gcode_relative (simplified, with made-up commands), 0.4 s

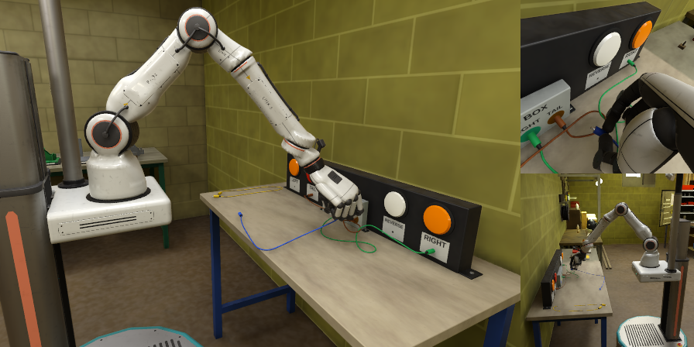R 696 -220 62, 24 22 -95, 43 -90 -10, 0, tips 26 53 154, 28 77 156, 9 64 89, -14 61 79, -31 59 72. Base. Camera 23 -972 452, 44 87 -24, 89 -45 1

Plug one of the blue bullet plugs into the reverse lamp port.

G91 G1 X22.6 Y-62.5 Z-7.8 A-0.2 B-2.7 C-15.5 S0.3
M100 (thumb) 1.1 0.0 0.7
M100 (index) -0.3 2.2 1.5
